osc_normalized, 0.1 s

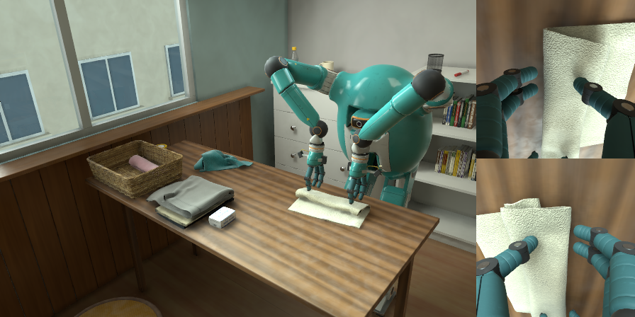R 393 -93 805, 16 1 -99, -99 -6 -16, 43, tips 0 -30 145, 12 30 147, -12 30 147. L 386 88 805, 14 1 -99, 99 6 14, 43, tips 0 31 145, 12 -29 147, -12 -29 147. Base. Camera 1610 655 1557, -66 -63 -40, -67 74 -6

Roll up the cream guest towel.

[-0.001, -0.001, -0.042, -0.001, -0.007, 0.000, 0.32, 0.000, 0.000, 0.000, 0.000, 0.000, 0.000, 0.000, 0.000, 0.000, -0.001, -0.002, -0.042, 0.000, 0.000, 0.000, 0.31, 0.000, 0.000, 0.000, 0.000, 0.000, 0.000, 0.000, 0.000, 0.000, 0.000, 0.000, 0.000]
